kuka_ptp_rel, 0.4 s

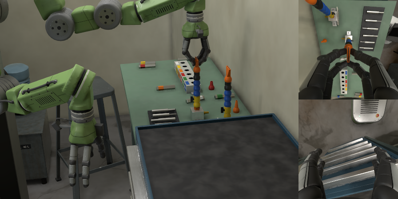R joints 18 -37 70 80 119 150 11, 382 -292 113, 0 0 -100, 0 100 0, 126, tips 18 -74 147, 18 74 147, -18 74 147, -18 -74 147. L joints 10 20 69 21 54 -140 63, 601 293 222, 1 0 -100, -95 -33 -1, 3, tips 18 10 146, 18 -10 146, -18 -7 146, -18 4 146. Torso joints 807. Base. Camera 834 -1397 835, -22 89 -41, 98 22 -5

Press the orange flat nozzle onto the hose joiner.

R: PTP_REL {A1 -0.28, A2 0.60, A3 -0.02, A4 -0.66, A5 -0.19, A6 0.12, A7 0.14}
L: PTP_REL {A1 0.08, A2 -0.13, A3 -2.17, A4 1.02, A5 -1.55, A6 2.15, A7 -1.63}
L: GRIP(0.0)
